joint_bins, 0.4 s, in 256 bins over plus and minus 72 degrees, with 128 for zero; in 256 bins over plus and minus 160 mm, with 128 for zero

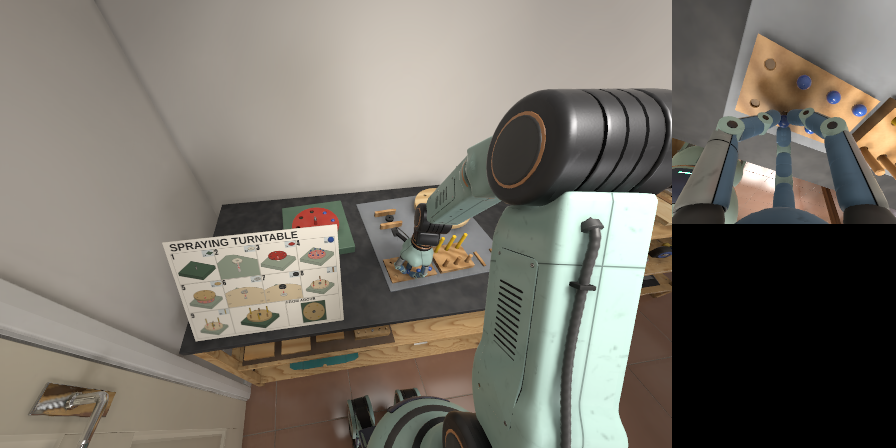R joints 12 25 120 3 26 76, 393 -93 39, 1 -1 -100, -1 -100 1, 10, tips 0 -13 146, 11 6 146, -12 6 146. Torso joints 273. Base. Camera 51 199 691, 66 -10 -74, -14 -99 0

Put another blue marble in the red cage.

121 117 119 127 147 135 0 128 128 128 128 128 128 128 128 128 128 128 128 128
